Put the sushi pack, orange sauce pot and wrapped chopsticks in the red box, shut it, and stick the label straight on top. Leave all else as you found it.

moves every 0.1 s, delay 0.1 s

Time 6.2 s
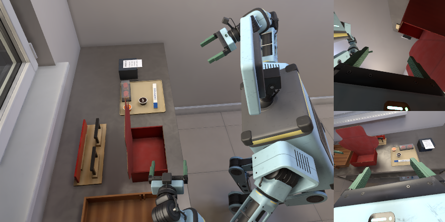C547 R539675503416553487480493598110e628672568 L499719387506518598401509504110e552762322

hold
R500499500 L500498500
R501494500e506492498 L500494500e502492496
R501488500e510484496 L501489500e504484493
R501483499e510478495 L501484499e504479494
R501480500e510476495 L500480500e503476495
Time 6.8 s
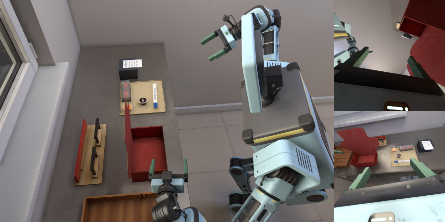C547 R539671503416553487480493598110e630669567 L499716387506518598400509504110e553758321

R500476500e510474494 L500476500500500501500e501473495
R500475500500500501500e509474494 L500475500e500474496
R500478500e507476495 L500478500e501476498
R500480500e506477496 L500479500e502477498
R500480500e506477496 L500480500e501478498
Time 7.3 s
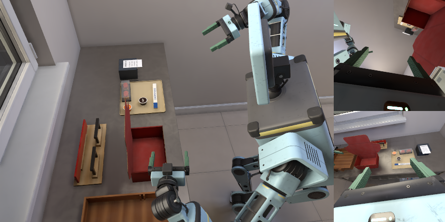C547 R540658503416553487480493598110e635655564 L500703387506518598400508504110e553744319

R501480500e505478496 L500481500e501479499
R501480500e505477496 L500480500e501479499
R500479500e506476496 L500478500e501477499
R500479500e506476496 L500479500e502477499
R500479500e506476496 L500480500e502477499
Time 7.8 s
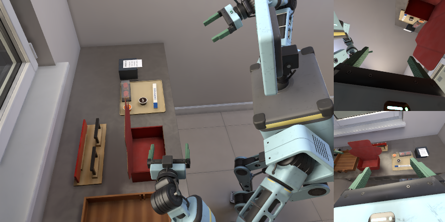C547 R540647503416553487480493598110e638642562 L500691387506518598400508504110e554732318

R500478500e506475496 L500479500e502477499
R501478500e506475496 L500478500e502476499
R501479499e507474495 L500478500e502476499
R500480500500500501500e507474495 L500479500e503476499
R500480500e507474496 L500480500e504476499
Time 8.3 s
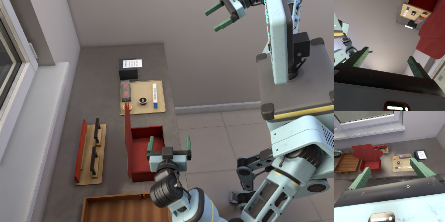C547 R540635503416553487480493598110e642628559 L500679387506518598400508504110e555719317

R500479500e507472495 L500479500500500501500e504475500
R500479500e508471494 L500479500e504475500
R500479500e508471493 L500481500e505475500
R499482500e508470493 L500483500e506475500
R498486500500500499500e508469492 L500487500500500499500e507476501
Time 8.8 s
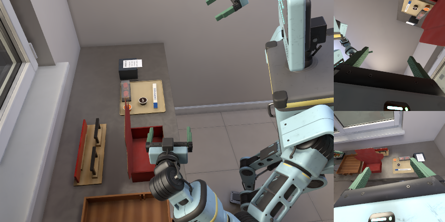C547 R540623503416552487480492598110e646613556 L500668387506518598400507505110e557705317

R498493500e506474493 L499493500e507481501
R497499501e503485495 L498500500499500499500e504490500
R498502501500500499500 L498503500499500499500
hold
hold
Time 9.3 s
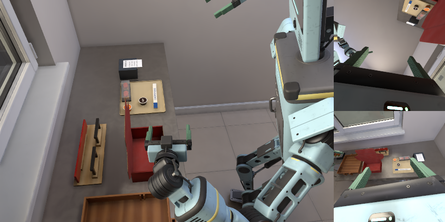C547 R539622503417554487480493598110e648602553 L499667387506518598401509505110e559697318

hold
L501498500
R500499500 B502498503
B508493510
B516487519
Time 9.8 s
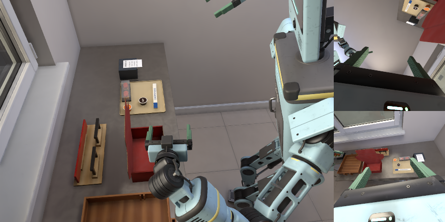C547 R538621503417554487479492598110e648602553 L499666387505518598400509504110e559697318

B524481528
B530476535
B535472542
B539470546
B541468549
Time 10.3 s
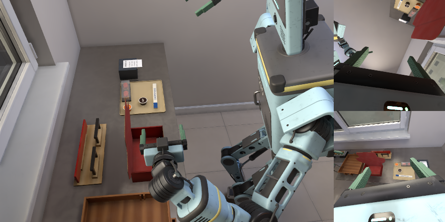C547 R516621505419554476467492594110e622602567 L492666385493518598401509491110e561697323

B541468549
B540469547
B537471544
B532475539
B526479532
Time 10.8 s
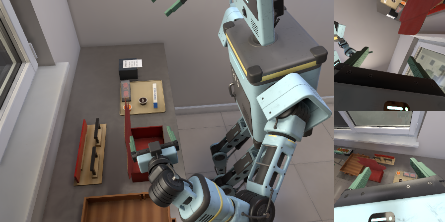C547 R485621503425554462451493587110e578602583 L483666381475518595404509474110e562697332

B519484523
B511491514
B504497505
hold
hold
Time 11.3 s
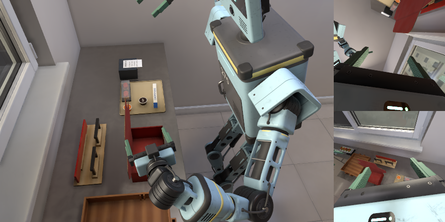C547 R475621501427554457446493584110e558602587 L480666378470518594406509468110e562697335

hold
hold
hold
hold
hold
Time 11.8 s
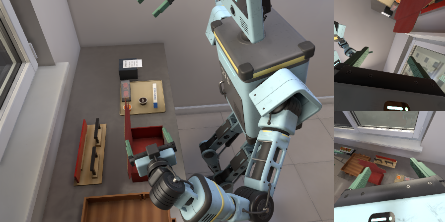C547 R475621500427554457446493584110e559602587 L480666378470518594406509468110e562697335

hold
hold
R502508505501497500464 L496496498505498501460
R505518512501493499500 L493491496512496503460
R508531522501488498500 L488484494521493504460
R510542528502483497500 L483479492528490505460
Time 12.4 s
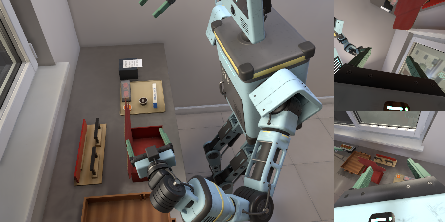C547 R476625503430555455442492581089e558607591 L479664377467510594407510466092e562700336

R507544527503483497500 L482481489528489505460
R504540523503485498500 L484485486525490503460
R502538520503487498500 L486487483524490502474
R499540519503486498500 L484489480524488500500
R494544521502486498500e482578497 L482490478526487498500
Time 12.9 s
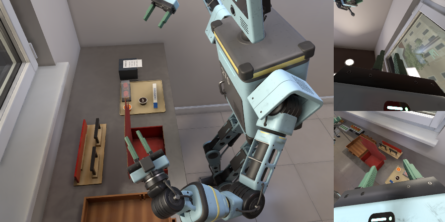C547 R480647516448559439421492560074e548647607 L470655371451463579413523457022e562713347

R489548523502486498500 L481493474528486497500
R485553524503486498500 L479499469530484494500
R480555523503485498500 L477504464532483490500
R475557521503485498500 L477512463532483486500
R472555520503486498500 L478519464531484483500
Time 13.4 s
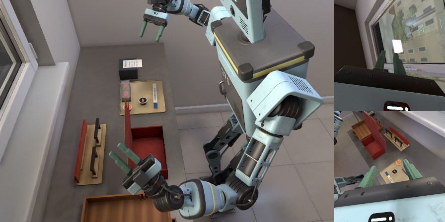C547 R474675528469564430407494536074e543682603 L459652355429438534430556456022e562724359

R472551518503488498500 L480523469528486482500
R472547516502490499500e482513488 L483525474525488482500
R469548515502490499500e475522480 L485531476525490479500
R465552516502489499500 L485540477527491475500
R465552515502489499500 L487546482526494472500
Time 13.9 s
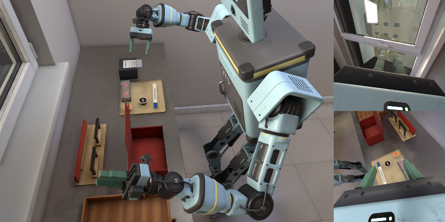C547 R458704537489567427401497512074e535689597 L448665339408462487464592483022e571713343

R466549514502490499500 L490545489524497472500
R469543512502492500500 L495540495521499475500
R473538509502493500500 L498536500519501477500
R476535508502494500500 L499532504517503479500
R480533503502495500500 L500531507517505479500
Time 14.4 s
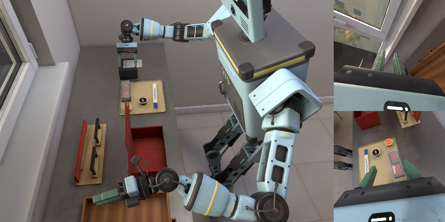C547 R442729544504569428400499493074e516696581 L444688334404517476512597523022e570692330

R486531496502496500500 L501533511519507478500
R490528492501498500500 L504531515520509477500e490480496
R494520492501499500500 L507529519520511477500e489483498
R498512492 L509525521520513479500
R500506493 L511522525522516479500
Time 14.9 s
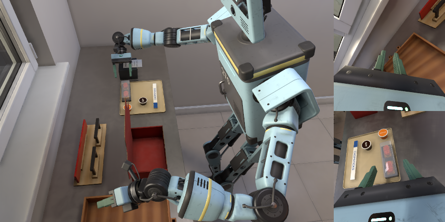C547 R435745542511570430401500486074e504695567 L445705340419559502552571548022e565682328

R501504497 L515519528524519479500
L517512530525523480500
L519508529526525482500
L520501527526526485500
L521497524525526488500
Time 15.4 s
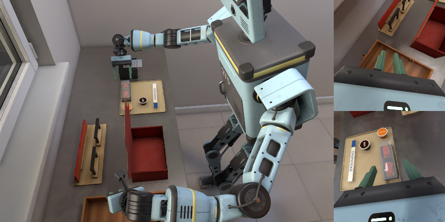C547 R435747540510571430401500486074e505696567 L453714354456570556589523541022e553684334

L518493519521522492500
L514495512514515494500
L509497506508509496500
L504499503
hold
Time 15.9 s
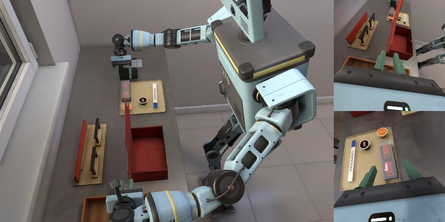C547 R435747541510571430401500486074e505696567 L461711363490550586599500511022e538683344

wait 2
L500500500500500500500
R500500499
R502503497
R504507493
R505513487
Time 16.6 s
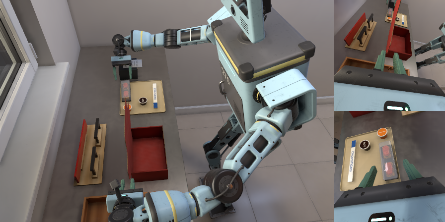C547 R435747540510571430401500486074e505696567 L462711363491550586599500510022e538683344

R506518483500499500500
R505520481
R503518482
R502513487
R501508493
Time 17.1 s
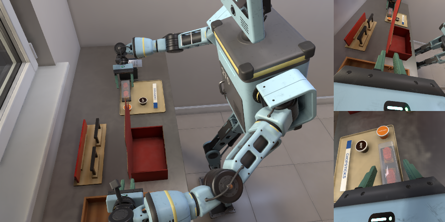C547 R438756531511571430401500485074e508702565 L462711363491550586599500510022e538683344

hold
hold
hold
R500500500500500500474
hold
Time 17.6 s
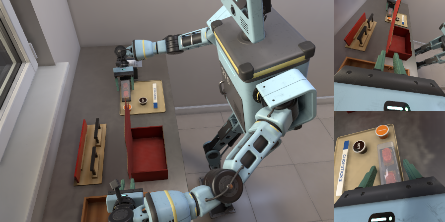C547 R438758529511571430401500485074e508703564 L462711363491550586599500510022e538683344

hold
hold
hold
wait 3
R501495500
R502489499
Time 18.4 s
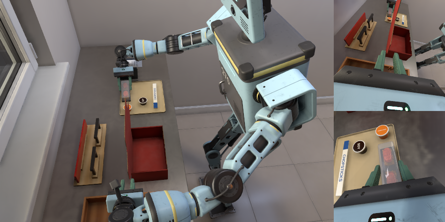C547 R438758529511571430401500485049e508703564 L462711363491550586599500510022e538683344

R504482494
R509478486
R517479474
R523482464e519514510
R527485457499501499500
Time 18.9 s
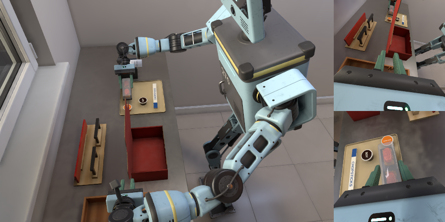C547 R442749523510571430401500485049e513705570 L462711363491550586599500510022e538683344

R528486455 L500500499
R529485454500501500500
R529486454
R529487455
R528487455e503511490
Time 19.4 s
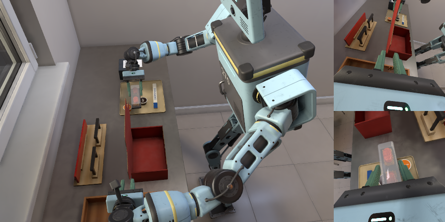C547 R458741498509571430401500487049e521711572 L462711363491550586599500510022e538683344

R528487454500501499500
R526487453
R521490451
R515494449
R510497447
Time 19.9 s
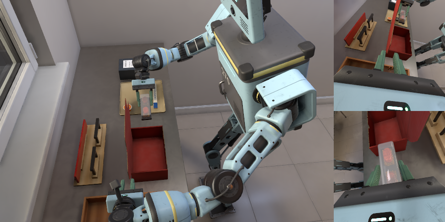C547 R472734472508571430401500488049e519716564 L462711363491550586599500510022e538683344

R507498446e489509459
R506500446500501500500
R505500445
R505500445
R506499446
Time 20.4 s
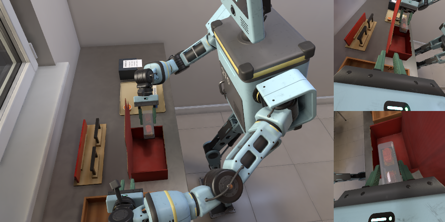C547 R476734442508571430401500489049e513720541 L462711363491550586599500510022e538683344

R505499448
R504499452499501500500
R504500464e500498468
R503500477e502499478
R500500489
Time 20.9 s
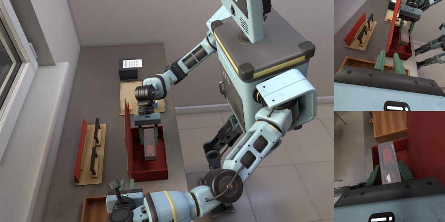C547 R479734416508571430401500489049e509718519 L462711363491550586599500510022e538683344

hold
hold
hold
R499504499
R497509498
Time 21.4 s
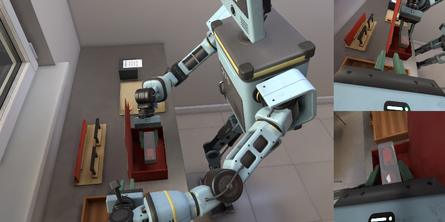C547 R479734413507570429401500490049e510718517 L462711363491550586599500510022e538683344

R496519497
R495528497
R497535498
R499538499
R500534500
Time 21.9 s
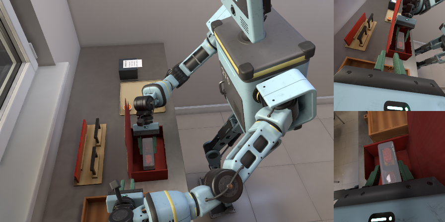C547 R477746412507571430401500490049e512720516 L462711363491550586599500510022e538683344

R500527500
R500517500
R500509500
R500504500
hold
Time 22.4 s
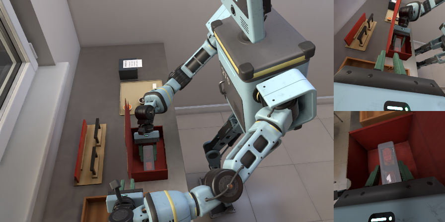C547 R477758411507570429401500489049e515722515 L462711363491550586599500510022e538683344

L499501500
hold
R500500500500500500500
hold
hold
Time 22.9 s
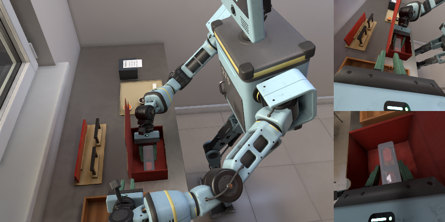C547 R477758411507570429401499489049e515722515 L462712363491550586599500510022e538683345

hold
R500500500500500500517
hold
hold
hold
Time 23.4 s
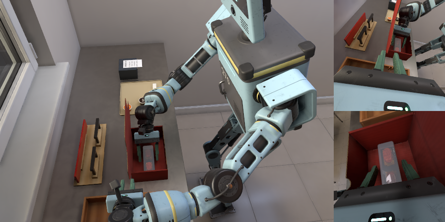C547 R477758411507570429401499489066e515722515 L461711363491550586599500510022e538683345

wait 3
R500495500501500500500
R502488501
R503474501
R504462502501500499500
R503459510502502499500
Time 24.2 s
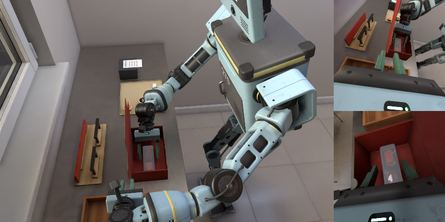C547 R478752412507571430401500489066e514721516 L461712363491550586599500510022e538683344

R501467521504505499500
R498480535507507498500
R496491547510509497500e498500529
R494497554511511497500e501501532
R494499556512512497500
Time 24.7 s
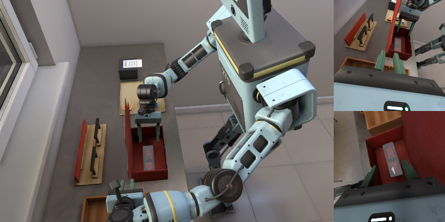C547 R477737426502577437400503501066e510719526 L461712363491550586599500510022e538683345

R493500556512512497500
R492501555512512497500
R486502553511511497500
R479504550511511497500
R473506548511511497500
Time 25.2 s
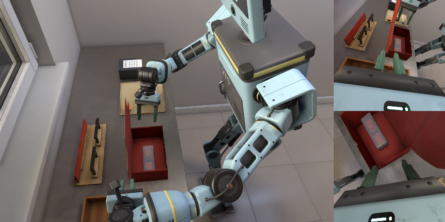C547 R472737456494589455403505524066e510716545 L462711363491550586599500510022e538683345

R469507546510511497500e497490515
R468508545510510497500e496490512
R469508546510510497500e495489511
R469508545510510498500
R470509542510510498500
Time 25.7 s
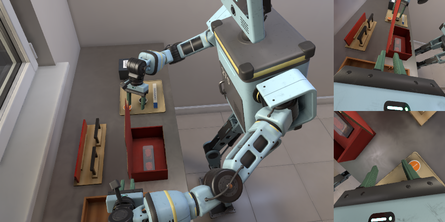C547 R456741482492596475410504544066e508710553 L461712363491550586599500510022e538683345

R476515533508508498500
R482520522505506499500
R489521510503503500500
R495516502
R499510499
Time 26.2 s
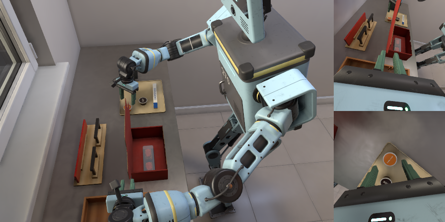C547 R445749498492599488417501556066e506707555 L461712363491550586599500510022e538683345

hold
hold
hold
R499504499500500500504
R497509497
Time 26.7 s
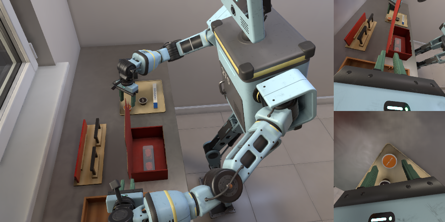C547 R444752498492599488417500556066e506708555 L461711363491550586599500510022e538683345

R496514496
R496516495
R497514496
R498509498
R500504500
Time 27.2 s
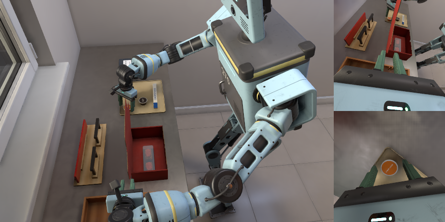C547 R442759496492599488417500556070e506709551 L461712363491550586599500510022e538683345

hold
hold
hold
R500500500500500500474
hold
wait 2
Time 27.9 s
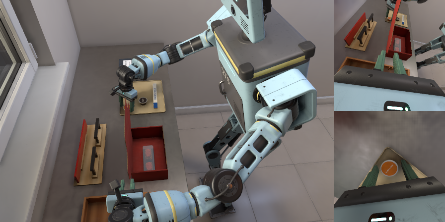C547 R443760496492599488417500556055e506709551 L461711363491550586599500510022e538683345

hold
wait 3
R499495500
R501489499
R506482496500498500500
R513478491500495500500
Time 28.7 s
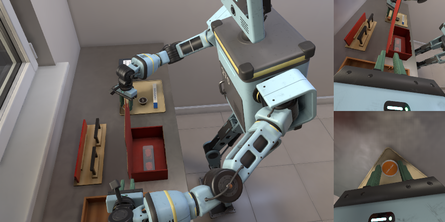C547 R443758495492599488417500556046e506709552 L461711363491550586599500510022e538683345

R523477483500490500500
R533478475500486500500e501503497
R538480471501484500500
R540481469501483500500
R541481469500482499500e495497492
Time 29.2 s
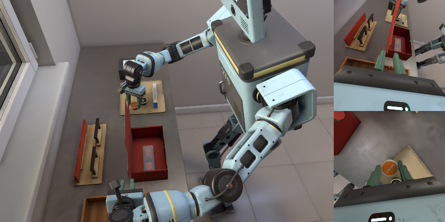C547 R457746485494599487408499538046e506709551 L461712363491550586599500510022e538683345

R540482468500483499500e488486494
R534484466500484500500e484483488
R526487462500485499500e483484479
R513492455500488499500e482484467
R501495450500490499500
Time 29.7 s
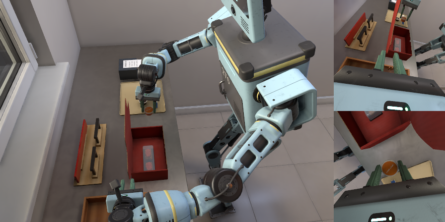C547 R476737467499599486400500507046e499703545 L462712363491550586599500510022e538683345

R496498450499491499500
R495499453499492500500
R496500464500494501500
R497500477500496500500
R498500490499498500500
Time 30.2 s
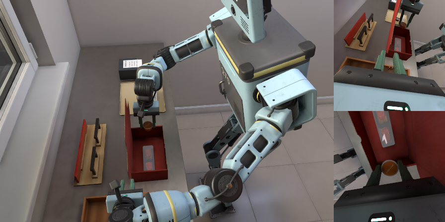C547 R475735442501599487400500491046e494697522 L461712363491550586599500510022e538683345

hold
R500500500
hold
R500501500
R499505500
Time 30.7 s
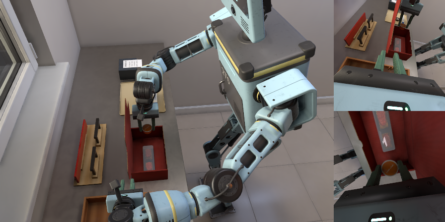C547 R474735439502599486401500489046e494697519 L461711363491550586599500510022e538683345

R499510499
R499519498
R499528498
R500535498
R500537499
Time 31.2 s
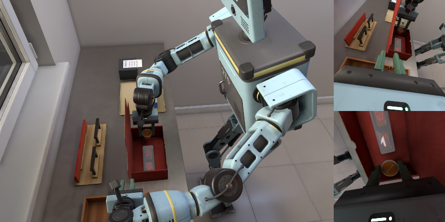C547 R474746438502599486401500489046e496700519 L461712363491550586599500510022e538683345

R500533500
R500527500
R500518500
R500510500
hold
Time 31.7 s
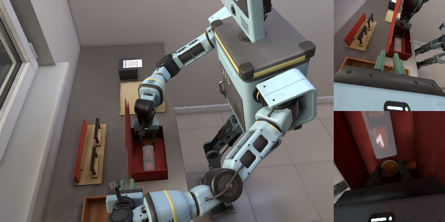C547 R474760438502599486401500489046e499705519 L461711363491550586599500510022e538683345

hold
hold
R500502500500500500516
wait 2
R499499500
hold
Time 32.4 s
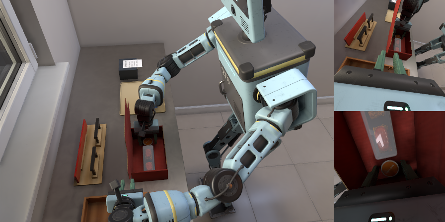C547 R474761438502599486401500489062e499706518 L461712363491550586599500510022e538683345

hold
R500496500
R501488500
R502475501
R504462501e493491503
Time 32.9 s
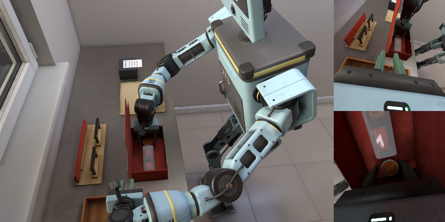C547 R474758438502599486401500489062e499705519 L461712363491550586599500510022e538683345

R505459504498500500500
R503464510494501499500
R501474517489501499500
R499486524485501499500
R499493528483500498500
